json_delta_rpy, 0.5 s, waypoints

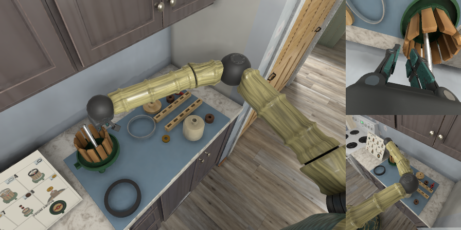R 907 22 235, 50 -6 -87, 8 100 -2, 26. Base. Camera 336 187 923, 42 -46 -78, -74 -68 0

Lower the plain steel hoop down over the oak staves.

{"arm": {"position": {"x": -22.7, "y": -24.2, "z": 8.5}, "rotation": {"roll": 0.8, "pitch": 3.8, "yaw": -11.2}}, "base": {"forward": 0.2, "left": 0.0, "turn_left": 0.0}}
